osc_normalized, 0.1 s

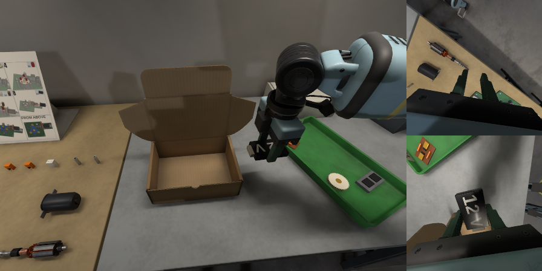R 459 -193 144, 1 -1 -100, -100 -6 -1, 51. L 252 473 170, 1 1 -100, -42 91 0, 30. Base. Head -5 46. Camera 178 -7 497, 69 -6 -72, -9 -100 0

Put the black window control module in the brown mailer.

[-0.011, 0.178, -0.003, 0.004, 0.006, -0.007, 0.25, 0.000, 0.000, 0.000, 0.000, 0.000, 0.000, 0.46, 0.000, 0.000, 0.000, 0.000, 0.000]
